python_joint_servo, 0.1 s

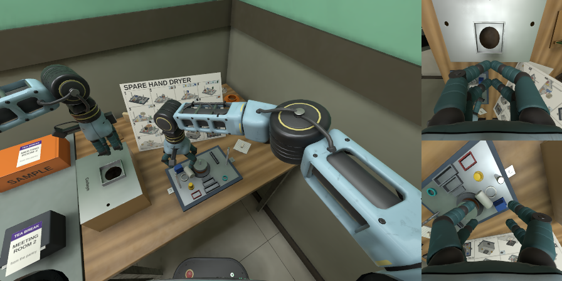R joints 88 -12 -107 59 97 -75 -21, 460 114 936, -2 0 -100, 0 100 0, 54, tips 19 -36 131, 19 35 132, -19 34 131, -19 -35 132. L joints 98 70 -98 110 -87 89 70, 442 311 1041, -1 0 -100, 87 50 -1, 0, tips 19 5 130, 19 -8 131, -19 -7 130, -19 6 130. Torso joints 767. Base. Camera 131 3 1462, 63 0 -78, 1 -100 0
right.servo_j([1.527, -0.203, -1.870, 1.024, 1.701, -1.303, -0.359])
right.gripper.move(0.054)
right.move_thumb(0.019, -0.036, 0.131)
right.move_index(0.019, 0.035, 0.132)
right.move_middle(-0.019, 0.034, 0.131)
right.move_ring(-0.019, -0.035, 0.132)
left.servo_j([1.713, 1.223, -1.708, 1.928, -1.526, 1.553, 1.227])
left.gripper.move(0.000)
left.move_thumb(0.019, 0.005, 0.130)
left.move_index(0.019, -0.008, 0.131)
left.move_middle(-0.019, -0.007, 0.130)
left.move_ring(-0.019, 0.006, 0.130)
torso.move(0.767)
base.move(0.000, 0.000, 0.000)

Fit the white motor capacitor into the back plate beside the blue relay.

right.servo_j([1.612, -0.176, -1.843, 1.093, 1.740, -1.338, 0.003])
right.gripper.move(0.058)
right.move_thumb(0.019, -0.037, 0.131)
right.move_index(0.019, 0.037, 0.132)
right.move_middle(-0.019, 0.037, 0.131)
right.move_ring(-0.019, -0.037, 0.132)
left.move_thumb(0.019, 0.003, 0.129)
left.move_index(0.019, -0.005, 0.129)
left.move_middle(-0.019, -0.003, 0.129)
left.move_ring(-0.019, 0.003, 0.129)
